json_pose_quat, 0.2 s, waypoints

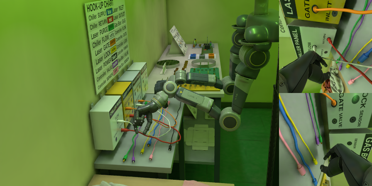R 572 -294 51, 16 -69 -70, 98 18 6, 9, tips 16 30 124, 15 64 125, 6 44 74, -10 40 66, -22 39 59. L 563 335 111, 3 71 -70, -100 -1 -6, 9, tips 15 -30 124, 15 -64 126, 6 -44 74, -10 -40 66, -21 -39 59. Base. Camera 266 1499 730, 23 -91 -34, -97 -21 -8
{"right": {"position": [0.572, -0.294, 0.051], "rotation": [0.311, 0.600, 0.701, -0.226], "gripper": 0.009, "thumb": [0.016, 0.030, 0.124], "index": [0.015, 0.064, 0.125], "middle": [0.006, 0.044, 0.074], "ring": [-0.010, 0.040, 0.066], "little": [-0.022, 0.039, 0.059]}, "left": {"position": [0.563, 0.335, 0.111], "rotation": [0.289, -0.665, 0.640, 0.253], "gripper": 0.009, "thumb": [0.015, -0.030, 0.124], "index": [0.015, -0.064, 0.126], "middle": [0.006, -0.044, 0.074], "ring": [-0.010, -0.040, 0.066], "little": [-0.021, -0.039, 0.059]}, "base": [0.000, 0.000, 0.000]}

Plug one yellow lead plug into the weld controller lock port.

{"right": {"position": [0.572, -0.294, 0.044], "index": [0.015, 0.064, 0.126], "ring": [-0.010, 0.040, 0.065], "little": [-0.021, 0.040, 0.058]}, "left": {"position": [0.563, 0.336, 0.089], "gripper": 0.008, "thumb": [0.016, -0.030, 0.124], "middle": [0.006, -0.043, 0.074], "little": [-0.022, -0.040, 0.059]}}
